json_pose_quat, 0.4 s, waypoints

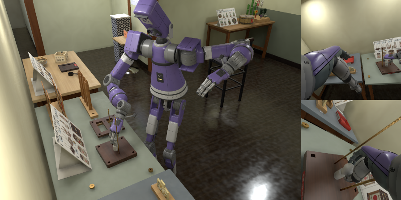R 480 -77 100, 27 -15 -95, 91 35 21, 38, tips 15 19 125, 24 72 125, 6 71 125, -10 40 65. L 288 400 490, 17 -38 -91, -95 20 -26, 96, tips 15 12 123, 21 -106 124, 4 -106 125, -13 -107 122. Base. Camera 1375 747 1095, -73 -45 -51, -52 85 -2
{"right": {"position": [0.480, -0.077, 0.100], "rotation": [0.156, 0.568, 0.808, 0.017], "gripper": 0.038, "thumb": [0.015, 0.019, 0.125], "index": [0.024, 0.072, 0.125], "middle": [0.006, 0.071, 0.125], "ring": [-0.010, 0.040, 0.065]}, "left": {"position": [0.288, 0.400, 0.490], "rotation": [0.052, 0.598, -0.772, 0.208], "gripper": 0.096, "thumb": [0.015, 0.012, 0.123], "index": [0.021, -0.106, 0.124], "middle": [0.004, -0.106, 0.125], "ring": [-0.013, -0.107, 0.122]}, "base": [0.000, 0.000, 0.000]}

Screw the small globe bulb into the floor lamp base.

{"right": {"position": [0.480, -0.076, 0.100], "rotation": [0.151, 0.593, 0.791, 0.016], "gripper": 0.021, "thumb": [0.015, 0.026, 0.123], "index": [0.023, 0.069, 0.124], "middle": [0.006, 0.067, 0.124]}, "left": {"position": [0.288, 0.401, 0.490], "rotation": [0.052, 0.599, -0.772, 0.208]}}
